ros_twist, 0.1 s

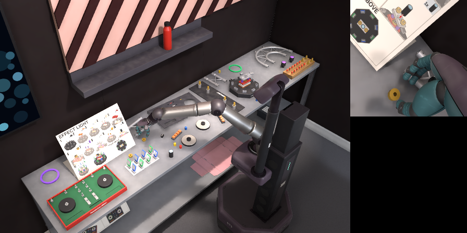R 612 492 63, 0 0 -100, 93 36 0, 37, tips 15 21 124, 24 73 125, 6 72 125, -10 41 66, -21 39 60. Base. Camera -693 1327 1588, 57 -48 -67, -65 -76 -1

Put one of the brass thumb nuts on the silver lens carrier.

twist: {linear: {x: 0.000, y: 0.000, z: 0.000}, angular: {x: 0.00, y: 0.00, z: 0.00}}
gripper: {position: 0.037}
thumb: {thumb_x: 0.000, thumb_y: 0.000, thumb_z: 0.000}
index: {index_x: 0.000, index_y: 0.000, index_z: 0.000}
middle: {middle_x: 0.000, middle_y: 0.000, middle_z: 0.000}
ring: {ring_x: 0.000, ring_y: 0.000, ring_z: 0.000}
little: {little_x: 0.000, little_y: 0.000, little_z: 0.000}
cmd_vel: {linear: {x: 0.000, y: 0.000}, angular: {z: 0.00}}
